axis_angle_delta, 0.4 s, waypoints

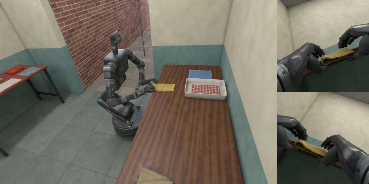R 422 -52 0, 86 41 -31, 34 0 94, 46, tips 15 16 125, 21 77 125, 4 77 125, -13 77 122, -28 79 109. L 421 44 0, 86 -39 -31, -34 0 -94, 41, tips 15 -20 124, 21 -75 125, 4 -76 125, -12 -76 122, -27 -77 110. Base. Camera 829 -1388 986, -33 74 -58, 94 31 -13

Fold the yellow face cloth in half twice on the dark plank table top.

right position: -0.1 0.0 1.1; gripper: 2.8; thumb: 0.1 1.6 -0.2; index: 0.0 -0.9 -0.1; middle: 0.0 -0.5 -0.1; ring: 0.0 -0.8 0.0; little: 0.0 -0.6 0.0
left position: -0.1 0.0 1.1; gripper: 2.6; thumb: 0.1 -1.3 -0.2; index: 0.0 0.8 -0.1; middle: 0.0 0.5 -0.1; ring: 0.0 0.7 0.0; little: 0.0 0.7 0.0
base: 0.0 0.0 0.0
